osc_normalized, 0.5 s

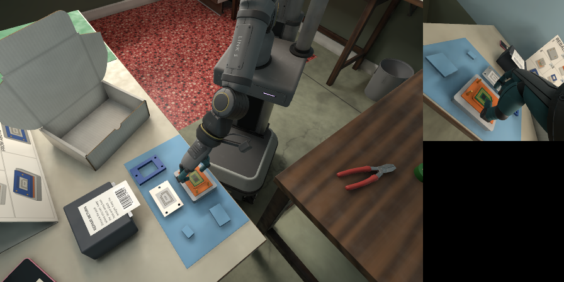R 568 25 41, 2 -1 -100, 88 -48 2, 20, tips 14 17 91, 14 62 92, 5 37 62. Base. Camera 824 176 604, -54 -22 -81, -41 91 2

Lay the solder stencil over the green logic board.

[0.004, -0.004, 0.015, 0.012, 0.008, 0.001, 0.50, 0.000, 0.000, 0.000, 0.000, 0.000, 0.000, 0.000, 0.000, 0.000, 0.000, 0.000, 0.000]
